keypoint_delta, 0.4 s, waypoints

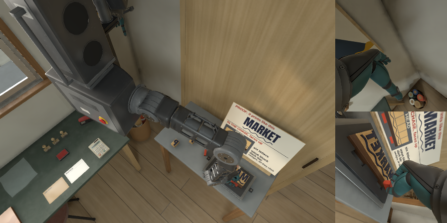R 308 1233 279, 44 81 -39, 66 -1 75, 3, tips 15 34 124, 16 57 125, 7 45 63, -10 43 56. L -341 774 1117, 2 100 1, 51 0 -86, 96, tips 15 12 123, 21 -106 124, 4 -106 125, -13 -107 122. Base. Camera 1300, -5 84 54, 100 6 0

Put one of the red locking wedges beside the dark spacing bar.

R498520499509500509503499502t502514495i502486495r500500500 L500500500 B500500500
